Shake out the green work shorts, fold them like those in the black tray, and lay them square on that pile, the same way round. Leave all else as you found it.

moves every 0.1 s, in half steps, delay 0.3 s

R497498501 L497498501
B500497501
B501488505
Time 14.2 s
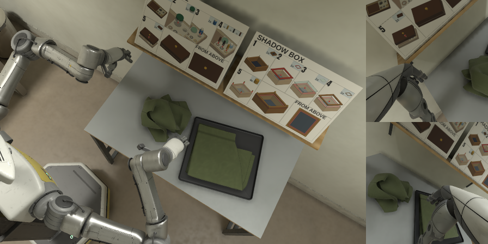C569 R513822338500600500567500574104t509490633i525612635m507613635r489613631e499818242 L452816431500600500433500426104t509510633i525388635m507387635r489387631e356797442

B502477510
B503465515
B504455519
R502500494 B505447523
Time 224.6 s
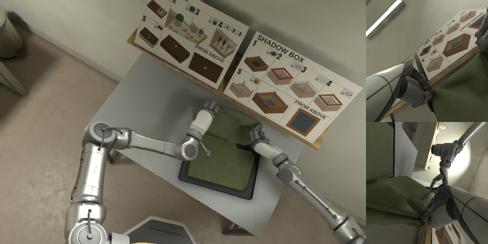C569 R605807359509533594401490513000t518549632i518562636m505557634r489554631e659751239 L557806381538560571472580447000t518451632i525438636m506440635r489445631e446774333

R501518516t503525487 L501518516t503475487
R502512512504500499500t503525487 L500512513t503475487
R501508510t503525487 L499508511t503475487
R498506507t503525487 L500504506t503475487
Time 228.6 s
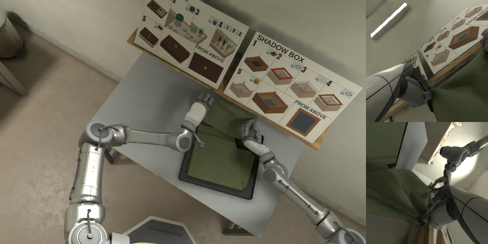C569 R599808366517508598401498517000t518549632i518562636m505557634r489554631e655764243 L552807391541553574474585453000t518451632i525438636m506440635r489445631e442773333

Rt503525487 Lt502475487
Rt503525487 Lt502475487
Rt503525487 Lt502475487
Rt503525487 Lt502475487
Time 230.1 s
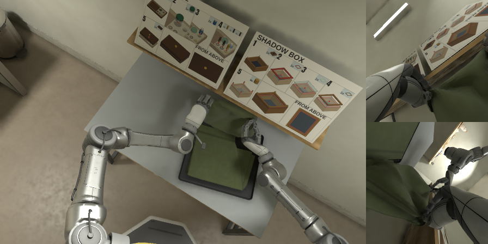C569 R601813369515494599401502515000t518549632i518562636m505557634r489554631e650779239 L552811391538551577477586454000t518451632i525438636m506440635r489445631e445777332

R506502525508496498500t503525487e492490542 L499504503502494499500t502475487
R505498523504496499500t503525487e493488538 L499502503502496499500t503475487
R505498523502496499500t503525487e493488538 L499500503502496499500t503475487
R507498523502496499500t503525487e491488538 L498500501502494499500t503475487
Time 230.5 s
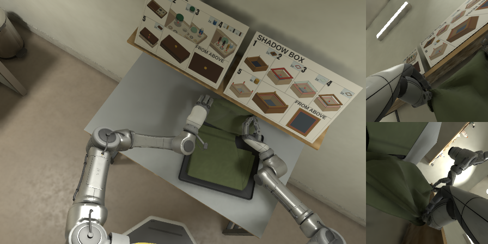C569 R602815374511487598401504512000t518549632i518562636m505557634r489554631e648781244 L552814393534550579480586454000t518451632i525438636m506440635r489445631e448780330

R506496525502496499500t503525487e489490539 L498498501502494499500t503475487
R504496520502496499500t503525487e491492530 L498498501t503475487
R501498508t503525487 Lt503475487
R498496501t503525487 Lt503475487
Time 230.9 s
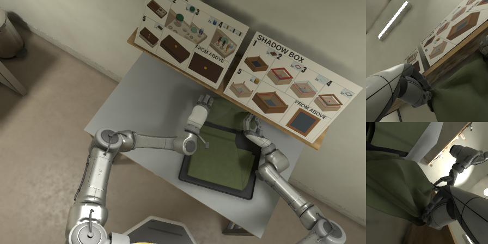C569 R604815380508485599400504509000t518549632i518562636m505557634r489554631e647779251 L553814393532549581482587454000t518451632i525438636m506440635r489445631e450781330

Rt503525487 Lt503475487
Rt503525487 Lt503475487
Rt503525487 Lt503475487
Rt503525487 Lt503475487
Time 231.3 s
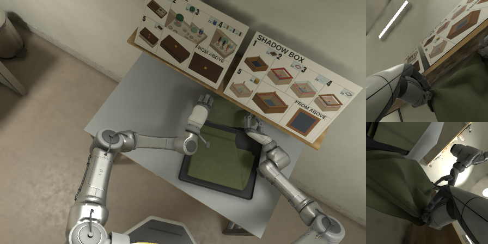C569 R604815382506485599400504507000t518549632i518562636m505557634r489554631e646778254 L553814394531549582482587454000t518451632i525438636m506440635r489445631e451782330

Rt503525487 Lt503475487
Rt503525487 Lt503475487
Rt503525487 Lt503475487
Rt503525487 Lt503475487
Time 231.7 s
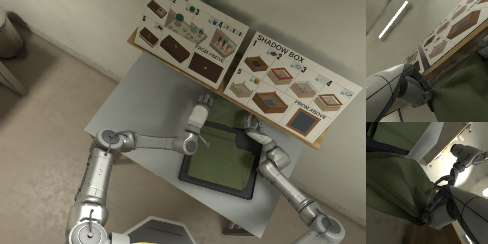C569 R604815382506485599400504507000t518549632i518562636m505557634r489554631e646778254 L553814394531549582482587454000t518451632i525438636m506440635r489445631e451782329

Rt503525487 Lt503475487
Rt503525487 Lt503475487
Rt503525487 Lt503475487
Rt503525487 Lt503475487
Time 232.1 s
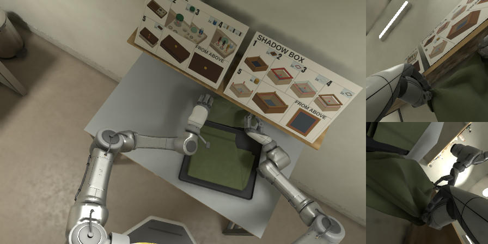C569 R604815382506485599400504507000t518549632i518562636m505557634r489554631e646778254 L553814394531549582482587454000t518451632i525438636m506440635r489445631e451782329

Rt503525487 Lt503475487
Rt503525487 Lt503475487
Rt503525487 Lt503475487
Rt503525487 Lt503475487
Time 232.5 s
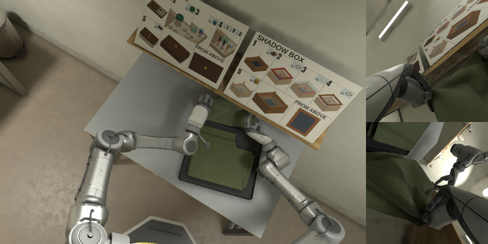C569 R604815382506485599400504507000t518549632i518562636m505557634r489554631e646778254 L553814394531549582482587454000t518451632i525438636m506440635r489445631e451782329

Rt503525487 Lt503475487
Rt503525487 Lt503475487
Rt503525487 Lt503475487
Rt503525487 Lt503475487
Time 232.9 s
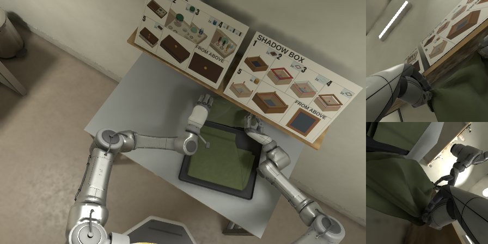C569 R604815382506485599400504507000t518549632i518562636m505557634r489554631e646778254 L553814394531549582482587454000t518451632i525438636m506440635r489445631e451782329

Rt503525487 Lt503475487
Rt503525487 Lt503475487
Rt503525487 Lt503475487
R495496491496500501500t503525487 L497498490t503475487
R493498477489498504500t503525487 L493500479498498501500t503475487
R491500465483496505500t503525487 L490502468496496501500t503475487
R490500461481496506500t503525487 L490502463496496501500t503475487e496508495
R490502463481498506500t503525487 L493506464496496501500t503475487e501508496
R491506465481498506500t503525487 L494510466496496501500t503475487e500512494
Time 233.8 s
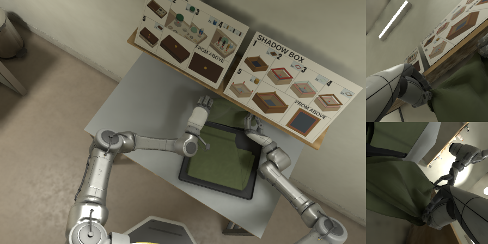C569 R604816380506490599400503506000t518549632i518562636m505557634r489554631e647776252 L552815391530550581482587453000t518451632i525438636m506440635r489445631e450782329

R492508463479496507500t503525487 L494514466494496502500t503475487e499514492
R492510463475496508500t503525487 L494514466492498502500t503475487
R494512462471496509500t503525487 L493518464490498503500t503475487
R494516462470496510500t503525487 L492522463490496503500t503475487
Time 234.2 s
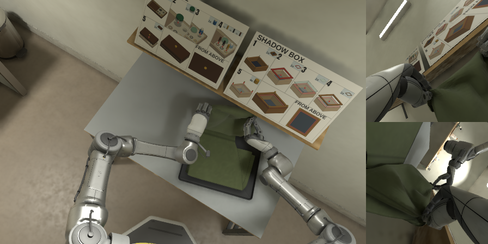C569 R602818371503508600400498504000t518549632i518562636m505557634r489554631e652771246 L551818383527554580483584449000t518451632i525438636m506440635r489445631e449785327

R494520462471496507500t503525487 L494526462490496503500t503475487
R494522462471496507500t503525487 L495528464490496503500t503475487
R494524460473498508500t503525487 L494528462490496503500t503475487e505516488
R493522458475498508500t503525487 L493528458490498503500t503475487e505516488
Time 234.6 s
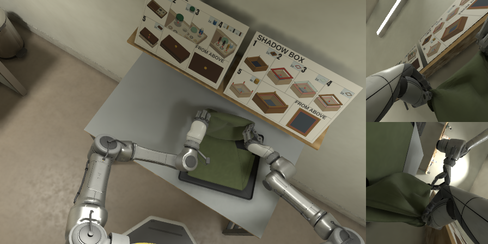C569 R602822364500526596400492502000t518549632i518562636m505557634r489554631e654766244 L550822376524559577482581444000t518451632i525438636m507440635r489445631e448788326

R492526454477498505500t503525487 L494530456490498503500t503475487e502520487
R494526454478498505500t503525487 L494530454490498503500t503475487e503522484
R492528454479498507500t503525487 L494530454490498503500t503475487e503522482
R492528456479498507500t503525487 L494532454490498503500t503475487e502522480
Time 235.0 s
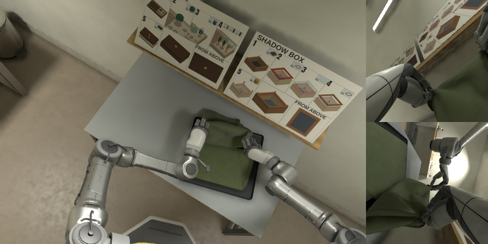C569 R601829355497545589401487503000t518549632i518562636m505557634r489554631e656759243 L549829368521565573481576438000t518451632i525438636m507440635r489445631e448792323

R492530454482498504500t503525487 L494532454492498502500t503475487e502524480
R492530454488498502500t503525487 L492530454494500502500t503475487e501522483
R490530455492498502500t503525487 L492530454494500502500t503475487e500522481
R490530455494498502500t503525487 L492530456494500500500t503475487e500522481
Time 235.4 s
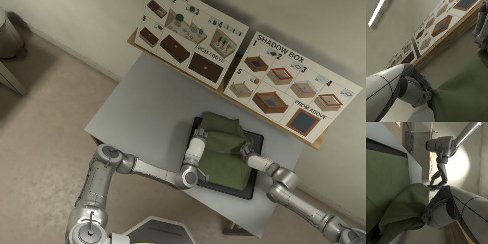C569 R600836345493558581401483504000t518549632i518562636m505557634r489554631e657755243 L548836358519570569481571432000t518451632i525438636m507440635r489445631e448797319

R491532452494498502500t503525487 L492532454492500501500t503475487e502522480
R492530454494498502500t503525487 L492530454494500502500t503475487e502520480
R493522464t503525487 L493522464496500501500t503475487
R495510483497500499500t503525487 L495510485498500501500t503475487
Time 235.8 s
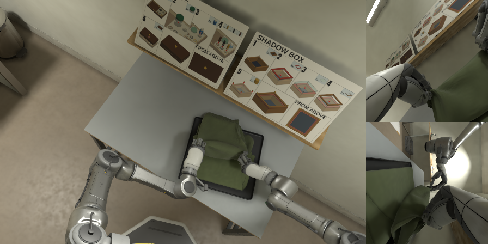C569 R598844335491563577402482503000t518549632i518562636m505557634r489554631e658756239 L546845347519574565480567429000t518451632i525438636m507440635r489445631e448804314

Rt503525487 Lt503475487
Rt503525487 L497498499t503475487
Rt503525487 Lt503475487
R497496497t503525487 Lt503475487
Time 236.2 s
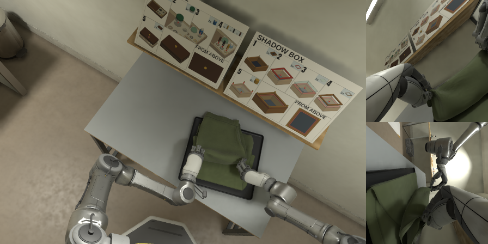C569 R598848330491564576402482503000t518549632i518562636m505557634r489554631e658757238 L546848343518575563479566427000t518451632i525438636m507440635r489445631e448806311

R496498495t503525487 L496500495t503475487
R494510481t503525487 L495512483t503475487
R492522469502500499500t503525487 L494522468500498500500t503475487
R492528463504500499500t503525487 L494528462t503475487
